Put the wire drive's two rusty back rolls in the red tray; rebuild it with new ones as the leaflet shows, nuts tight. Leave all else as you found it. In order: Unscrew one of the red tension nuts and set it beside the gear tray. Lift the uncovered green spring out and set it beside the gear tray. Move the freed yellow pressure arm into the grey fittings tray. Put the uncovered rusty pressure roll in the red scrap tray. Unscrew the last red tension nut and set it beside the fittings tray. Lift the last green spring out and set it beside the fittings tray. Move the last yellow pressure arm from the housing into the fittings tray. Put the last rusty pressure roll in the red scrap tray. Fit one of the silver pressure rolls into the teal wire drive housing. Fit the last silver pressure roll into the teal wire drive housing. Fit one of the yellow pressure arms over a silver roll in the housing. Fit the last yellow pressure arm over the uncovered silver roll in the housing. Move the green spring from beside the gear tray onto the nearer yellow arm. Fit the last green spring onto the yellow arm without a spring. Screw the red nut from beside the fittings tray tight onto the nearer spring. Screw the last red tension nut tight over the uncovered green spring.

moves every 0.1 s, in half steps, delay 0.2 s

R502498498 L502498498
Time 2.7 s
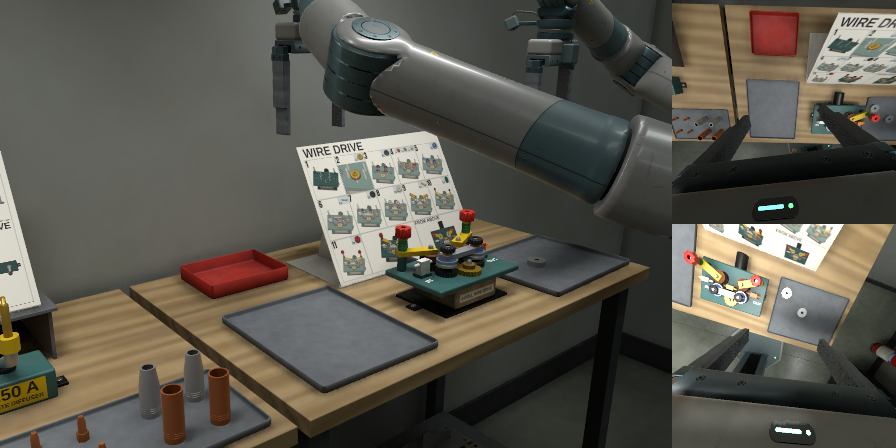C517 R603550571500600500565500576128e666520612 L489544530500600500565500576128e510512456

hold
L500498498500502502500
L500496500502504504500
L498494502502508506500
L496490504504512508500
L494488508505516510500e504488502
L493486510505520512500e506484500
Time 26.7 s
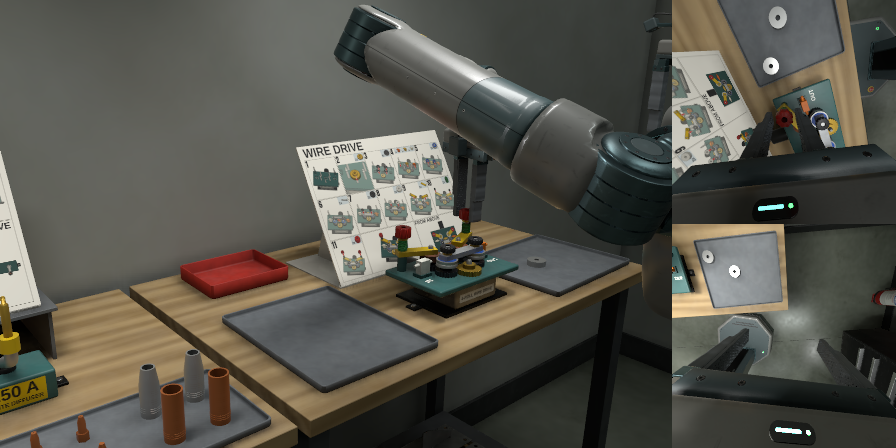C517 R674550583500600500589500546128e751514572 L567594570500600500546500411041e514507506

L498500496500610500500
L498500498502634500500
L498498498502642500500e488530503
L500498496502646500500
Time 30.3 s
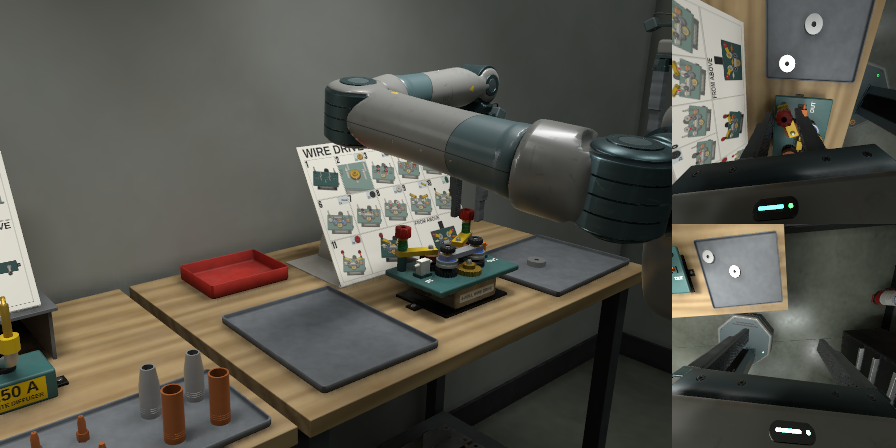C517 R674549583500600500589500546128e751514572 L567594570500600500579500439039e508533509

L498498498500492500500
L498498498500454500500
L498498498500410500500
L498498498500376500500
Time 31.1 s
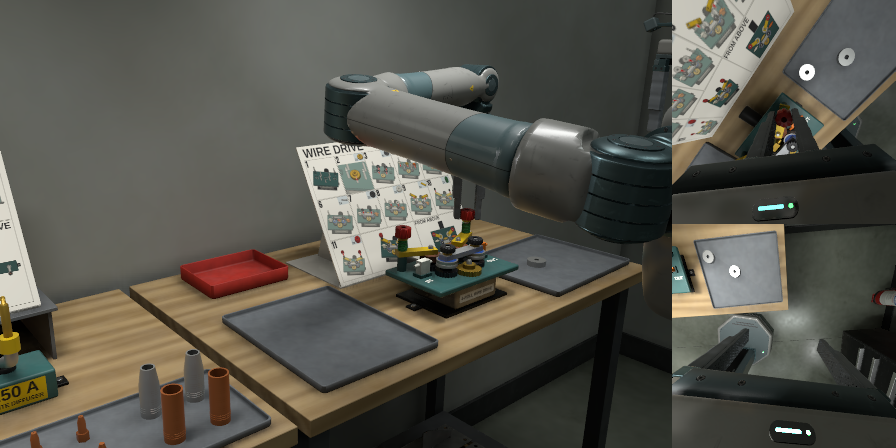C517 R674549583500600500589500546128e751514572 L567594570500600500600500503029e508532508

L500498496500356500500
L500498498500356500500
L500500498500356500500
L500500498500356500500
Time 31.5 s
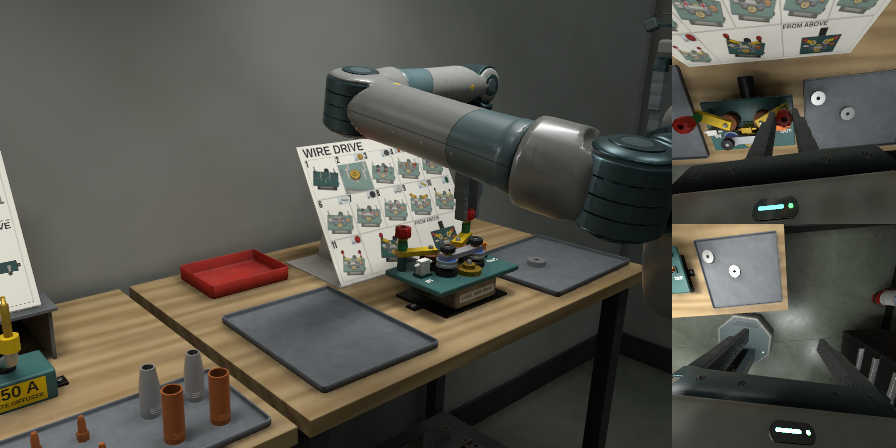C517 R674549583500600500589500546128e751514572 L567594570500600500565500576029e508529508

L500500498498356500500e506480502
L500500498498356500500
L500500498498354500500
L500500498500354500500
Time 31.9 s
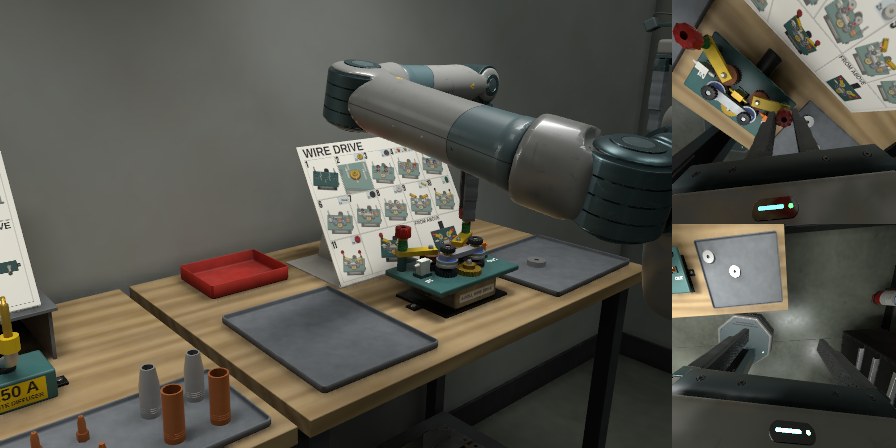C517 R674549583500600500589500546128e751514572 L567594569500600500490500599029e508526507

L500500498500356500500
L500500498500356500500
L500500498500356498500e506478500
L500500498500356498500
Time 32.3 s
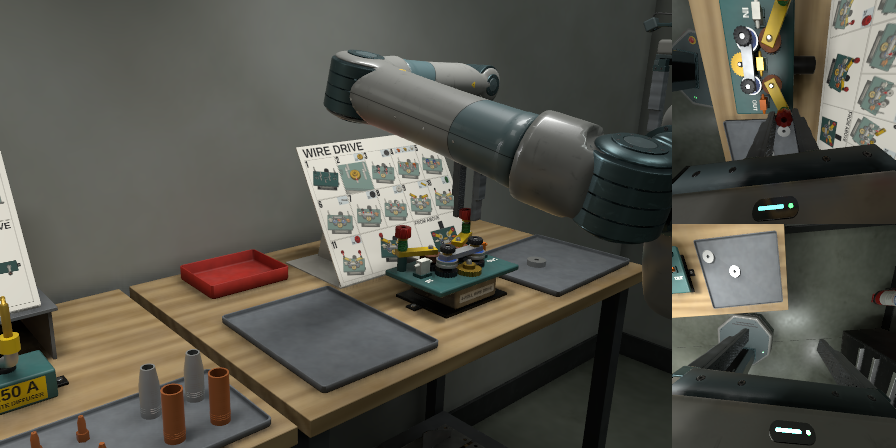C517 R674549583500600500589500546128e751514572 L567594569500600500420499560029e509523507

L500500498500356498500
L500500498500354498500
L500500498500354498500
L500500498500356498500e510476499
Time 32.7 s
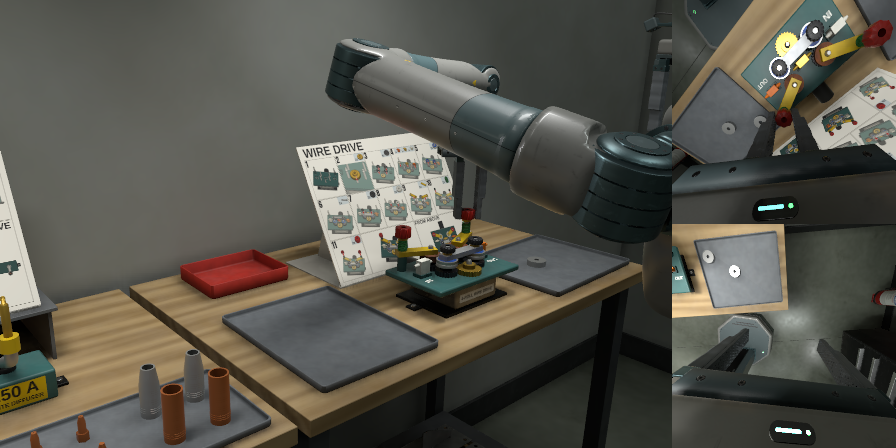C517 R674549583500600500589500546128e751514572 L567594569500600500402500483029e510519507

L500500498500356500500
L500500498500356500500
L498500498500356500500
L498500498500356500500
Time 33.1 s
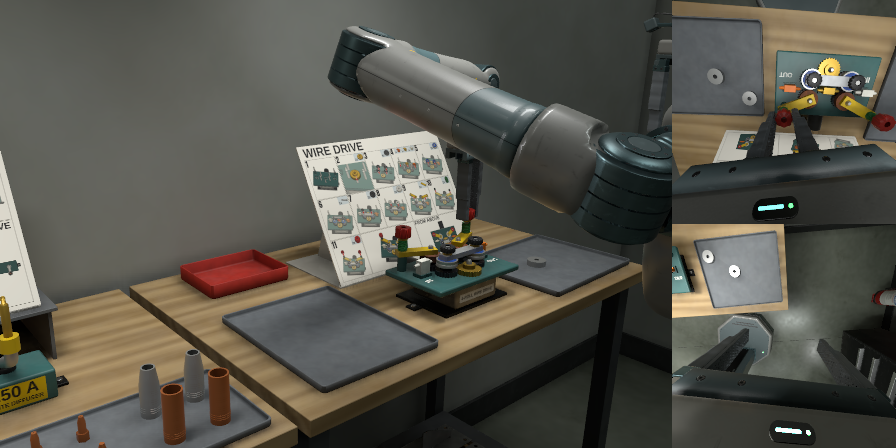C517 R674549583500600500589500546128e751514572 L567594569500600500446500416029e511514506

L498500498500360500500
L498500498500390500500
L498500498500424500515e510482501
L498502498500460500512
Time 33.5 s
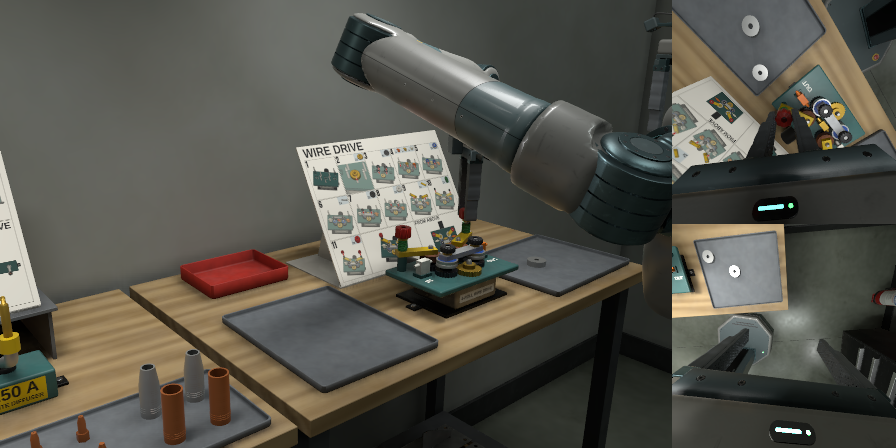C517 R674549583500600500589500546128e751514572 L567593569500600500523500403029e513510506

hold
L500498496
L500496496502506500500
L500496496502546500500
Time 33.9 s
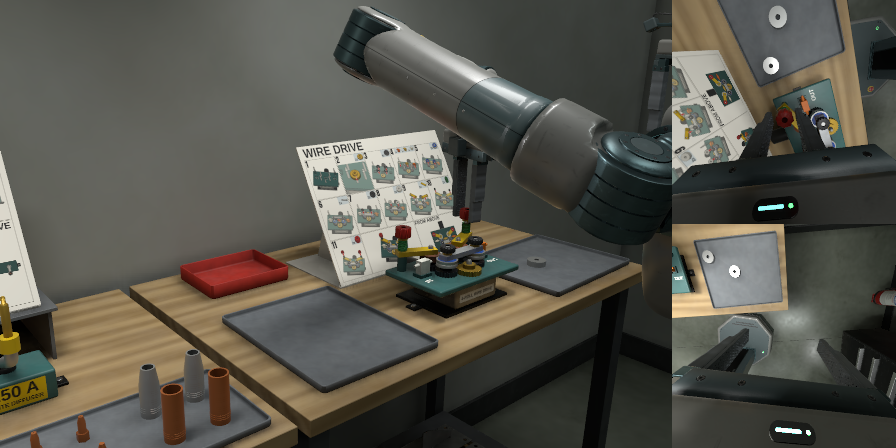C517 R674549583500600500589500546128e751514572 L567594570500600499546500411041e514507506

L500498498500590500500
L500500498500624500500
L500500498500638500500
L498498496500642500500
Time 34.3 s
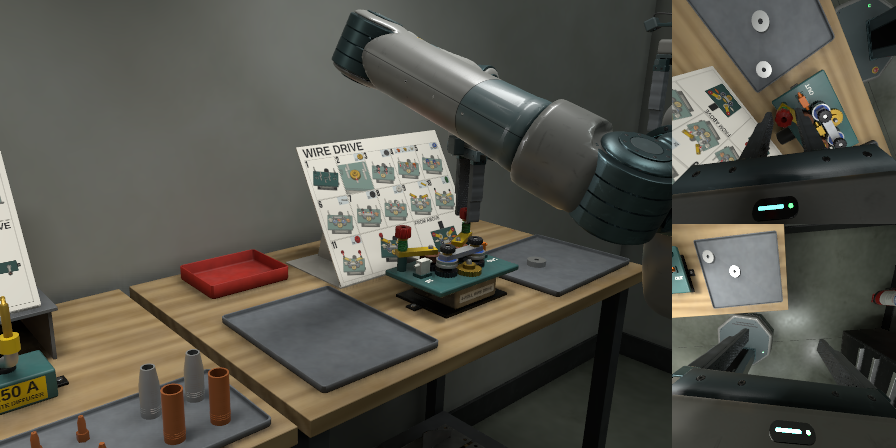C517 R674549583500600500589500546128e751514572 L567594569500600500518500402041e513509506

L500498496502644500500e492528504
L500498498502644500500
L500498498500646500500
L500498498500646500500
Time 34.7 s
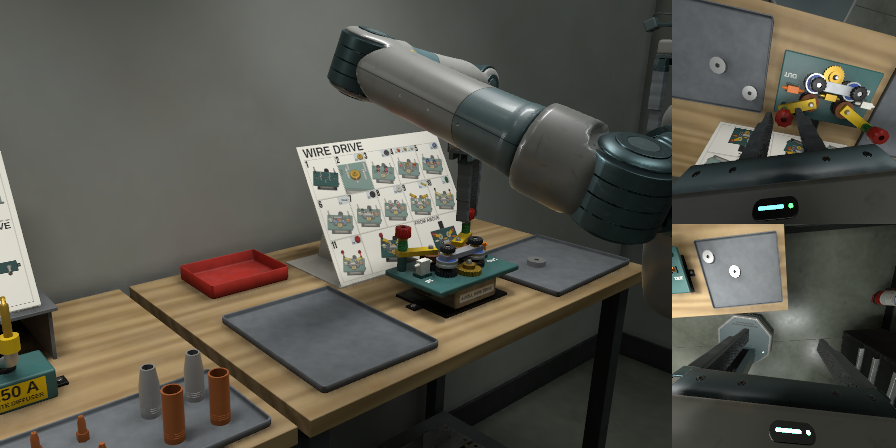C517 R674549583500600500589500546128e751514572 L567594569500600500433500425041e511515506

L498500498500646500500
L498500496500644500500
L500498496500644498500e494524502
L500498496500646500500
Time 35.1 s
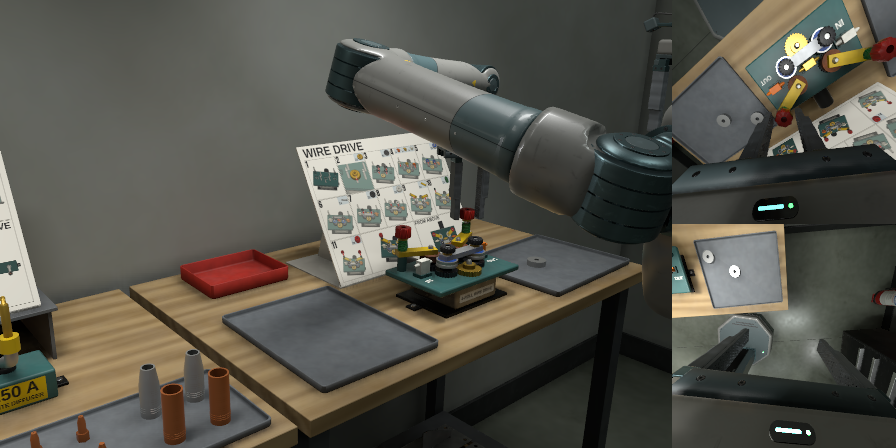C517 R674549583500600500589500546128e751514572 L567594570500600500401500488041e510519507

L500498498500646498500
L500500498500646500500
L498498498500644500500
L498498498502644500500e496522502
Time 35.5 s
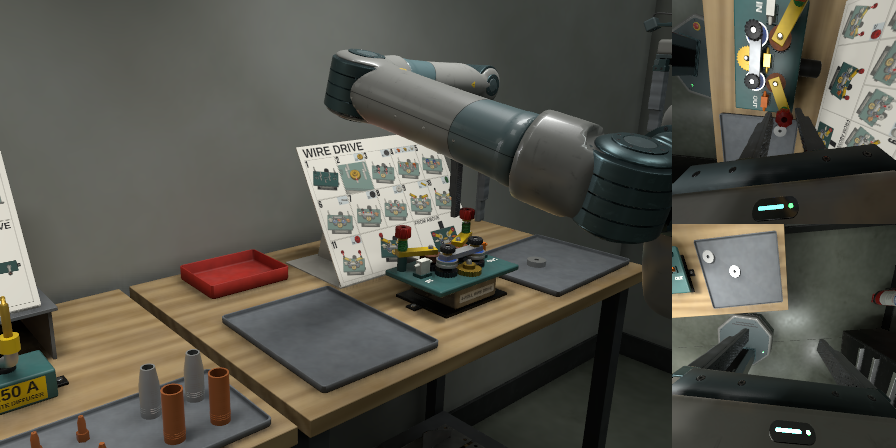C517 R674549583500600500589500546128e751514572 L567594569500600500424500565041e509522507

L498498496500646500500
L500498496500646500500
L500500496500646500500
L500498498500644500500e500516504
